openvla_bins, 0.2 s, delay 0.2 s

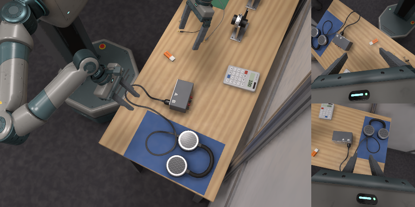R -87 -9 1112, 52 48 71, -37 87 -31, 47. L 140 -285 1226, -24 63 74, -35 -76 54, 128. Camera 1213, -8 -38 -92

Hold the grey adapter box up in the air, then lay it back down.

140 114 136 121 140 122 93 128 141 132 121 107 112 255
